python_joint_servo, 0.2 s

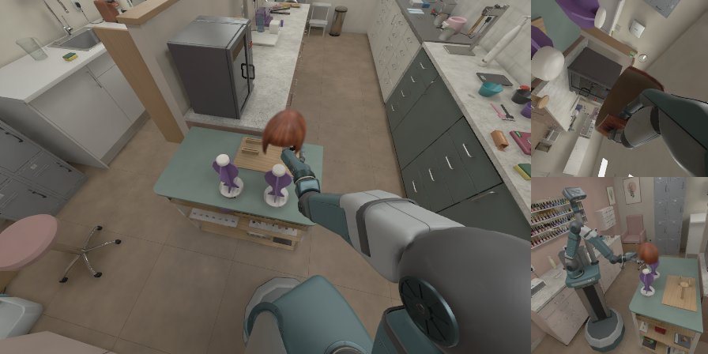R joints -72 23 128 -62 -70, 276 565 415, 79 58 -19, -53 81 27, 0, tips 16 37 124, 21 51 125, 4 53 125. Torso joints 773. Base. Head 63 57. Camera -28 235 891, 25 48 -84, 89 -46 0
arm.servo_j([-1.251, 0.403, 2.238, -1.078, -1.230])
arm.gripper.move(0.000)
arm.move_thumb(0.016, 0.037, 0.124)
arm.move_index(0.021, 0.051, 0.125)
arm.move_middle(0.004, 0.053, 0.125)
torso.move(0.773)
base.move(0.000, 0.000, 0.000)
head.move(1.098, 1.001)

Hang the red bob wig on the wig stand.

arm.servo_j([-1.251, 0.495, 2.301, -1.235, -1.229])
arm.move_thumb(0.022, 0.053, 0.119)
arm.move_index(0.021, 0.045, 0.122)
arm.move_middle(0.005, 0.044, 0.121)
